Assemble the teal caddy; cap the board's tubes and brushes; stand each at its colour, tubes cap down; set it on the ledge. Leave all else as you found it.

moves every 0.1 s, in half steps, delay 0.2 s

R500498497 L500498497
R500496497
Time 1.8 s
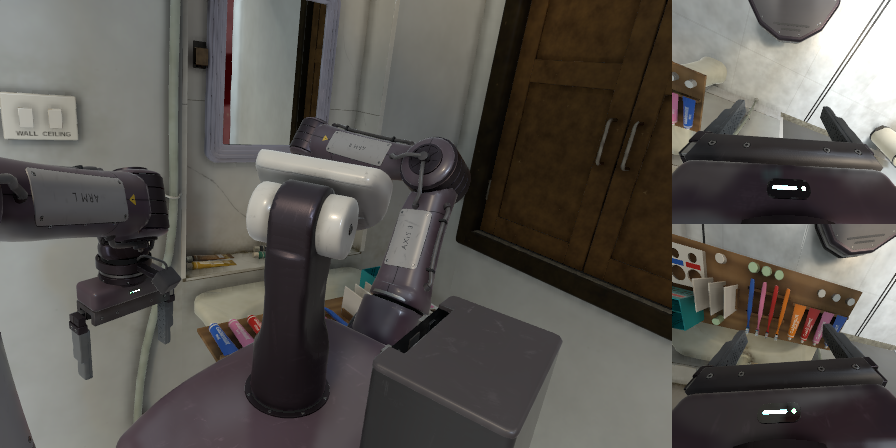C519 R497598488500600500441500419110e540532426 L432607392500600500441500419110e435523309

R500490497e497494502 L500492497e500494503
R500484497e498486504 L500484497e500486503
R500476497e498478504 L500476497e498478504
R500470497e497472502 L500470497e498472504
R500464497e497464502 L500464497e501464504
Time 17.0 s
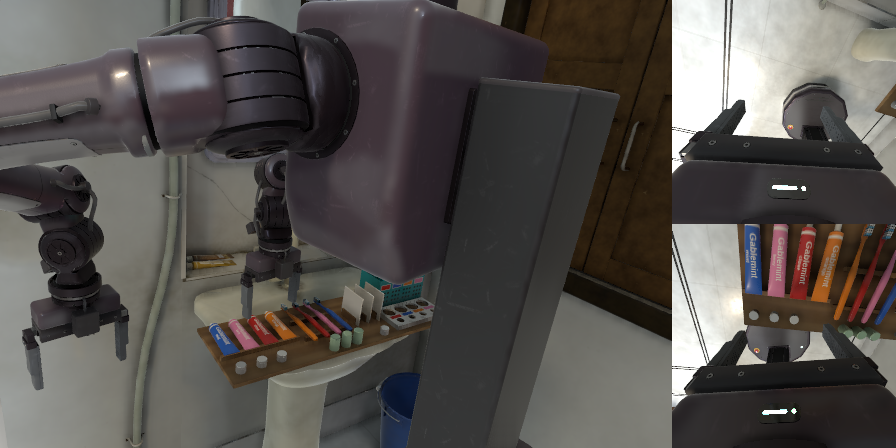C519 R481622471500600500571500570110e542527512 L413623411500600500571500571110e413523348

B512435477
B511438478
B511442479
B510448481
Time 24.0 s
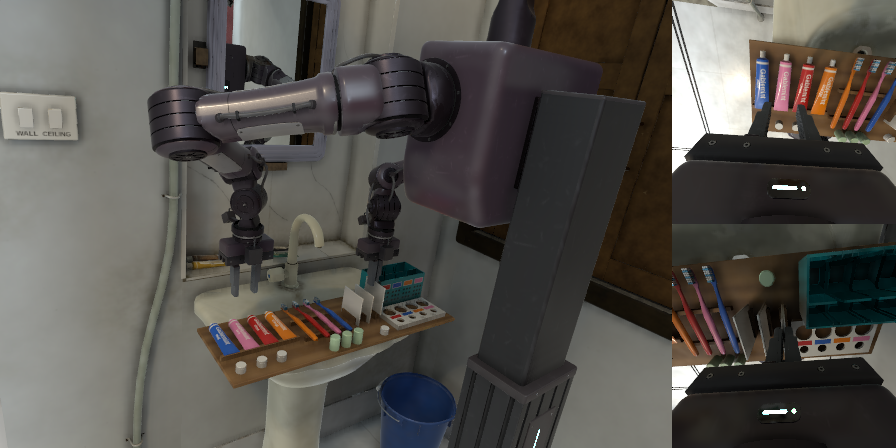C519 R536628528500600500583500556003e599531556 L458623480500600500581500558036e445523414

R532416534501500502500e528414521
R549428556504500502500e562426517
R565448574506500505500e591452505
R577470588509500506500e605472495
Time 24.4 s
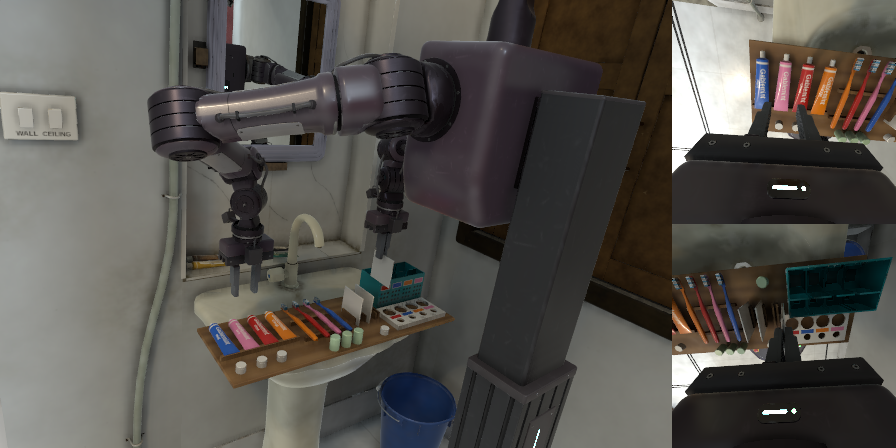C519 R542610535499600502583500556003e607514560 L458623480500600500581500558036e445523414

R576496590509500506500e605486487
R570516585509500506500e590498481
R556524566509500506500e566510479
R537524540
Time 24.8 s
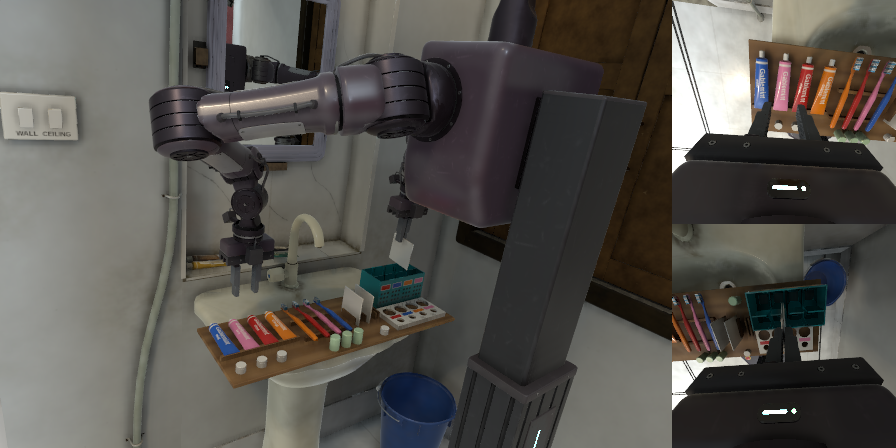C519 R558608555494599508583500556003e629510558 L458623480500600500581500558036e445523414

R517516520504500502500
R505506506
hold
hold
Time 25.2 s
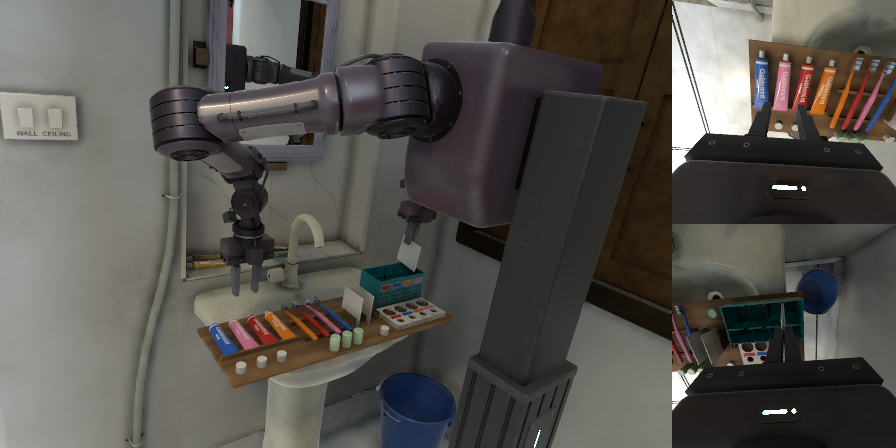C519 R562612561492599511582500557003e636512556 L458623480500600500581500558036e445523414

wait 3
R500498497
R499498496
hold
hold
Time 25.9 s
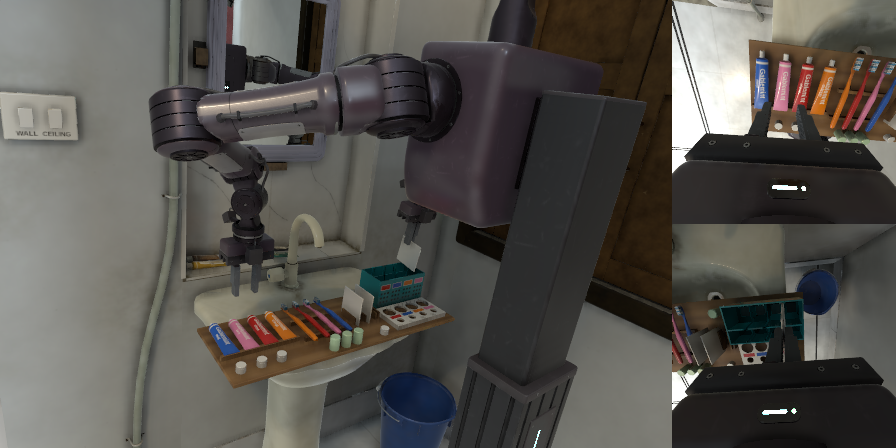C519 R562612561492599511583500556003e635512556 L458623480500600500581500558036e445523414

hold
R499500498
R499504498
R499508498502500499500
R498512497
R501512494
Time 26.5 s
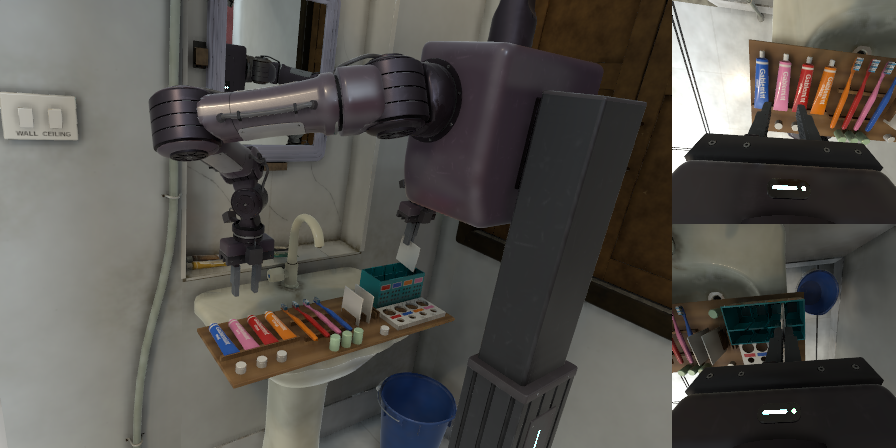C519 R562613561492599511583500556003e634512556 L458623480500600500581500558036e445523414

R504510495499500498500
R505508496496500498500
R502508499492500496500
R497510502487500492500
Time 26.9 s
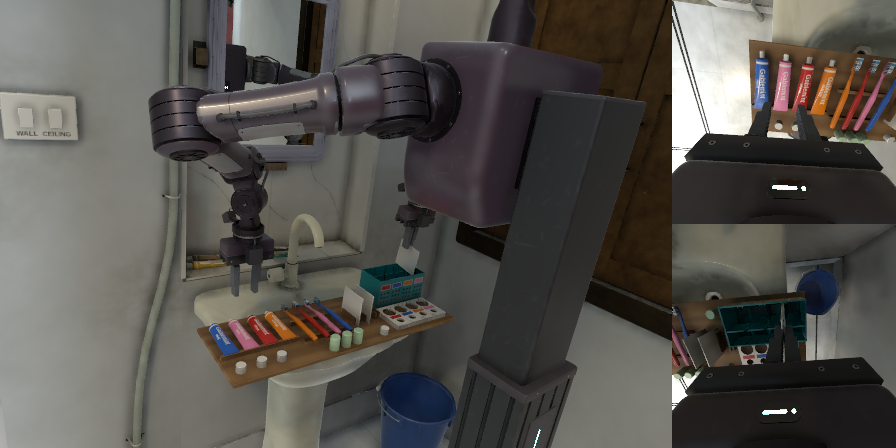C519 R562615560493599511583499556003e633513557 L458623480500600500581500558036e445523414

R496514505486500491500
R496524505490500493500
R498536501494500495500
R500550500
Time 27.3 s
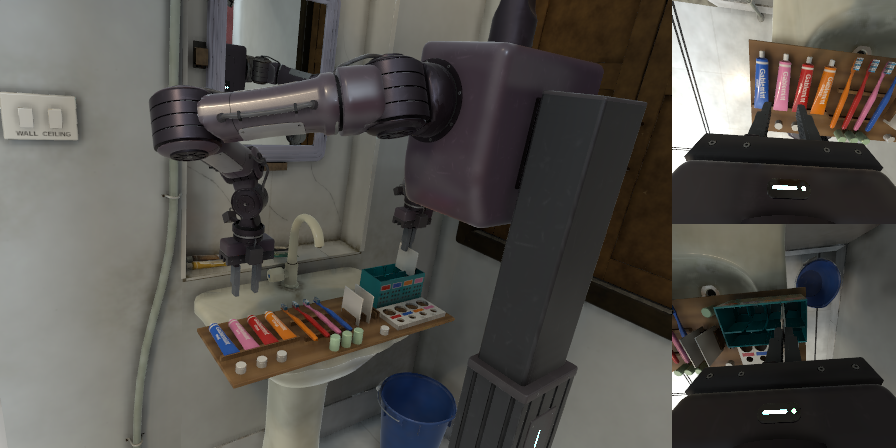C519 R561618561499600503583499556003e627515558 L458623480500600500581500558036e445523414

R502560499
R502558499
R502546499
R500528500
